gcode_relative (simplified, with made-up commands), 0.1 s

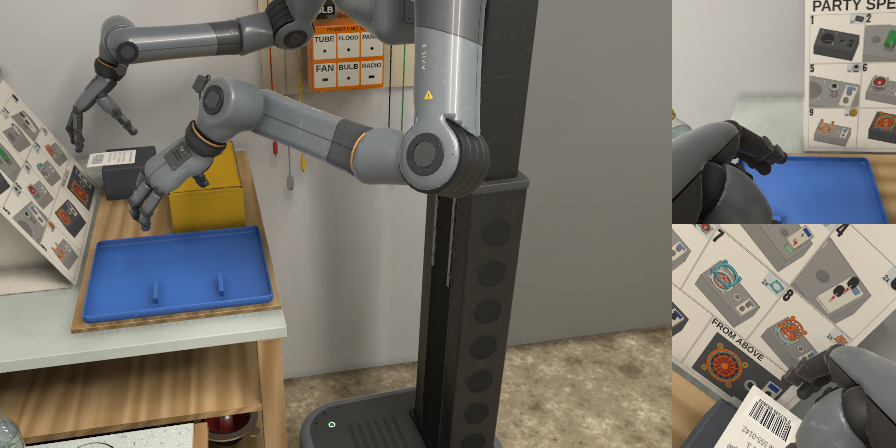R 574 -393 935, -21 0 -98, 97 -7 -21, 96, tips 17 -13 122, 29 106 123, 6 107 124, -18 107 121. L 453 28 977, 0 -52 -86, -94 -29 18, 96, tips 17 13 122, 29 -105 124, 6 -107 125, -18 -107 121. Base. Camera 450 1131 1490, -22 -85 -47, -97 25 -1

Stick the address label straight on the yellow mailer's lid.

T1 G91 G1 X0.1 Y0.0 Z-2.2
